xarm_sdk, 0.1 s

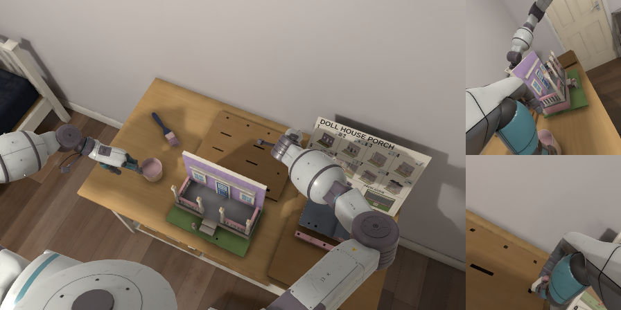R 816 -191 86, 0 -1 -100, 98 -20 0, 0, tips 21 44 153, 24 71 155, 9 56 79. L 490 348 174, 6 -25 -97, -22 94 -26, 46, tips 21 -12 153, 21 -103 154, 9 -54 93. Base. Camera 79 -208 1441, 42 15 -89, 32 -95 0
right.set_servo_cartesian([816.5, -191.1, 86.0, 179.7, 0.3, 78.4])
right.set_gripper_position(0)
right.move_thumb(20.8, 43.5, 152.7)
right.move_index(24.4, 71.1, 154.6)
right.move_middle(8.6, 55.5, 78.8)
left.set_servo_cartesian([489.8, 348.2, 174.0, -165.1, 0.1, -166.6])
left.set_gripper_position(328)
left.move_thumb(21.1, -12.3, 153.0)
left.move_index(21.3, -103.2, 154.5)
left.move_middle(8.7, -53.9, 93.1)
base.move(0.0, 0.0, 0.0)

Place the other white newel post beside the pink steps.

right.set_servo_cartesian([814.2, -189.4, 95.6, 180.1, -0.4, 80.7])
right.move_thumb(22.6, 58.2, 147.7)
right.move_index(26.8, 56.1, 149.4)
right.move_middle(8.5, 55.3, 78.8)
left.set_servo_cartesian([489.6, 348.2, 174.1, -165.1, 0.2, -166.6])
left.set_gripper_position(329)
left.move_index(21.3, -103.6, 154.4)
left.move_middle(8.8, -54.0, 92.3)
base.move(-0.1, 0.1, 0.0)
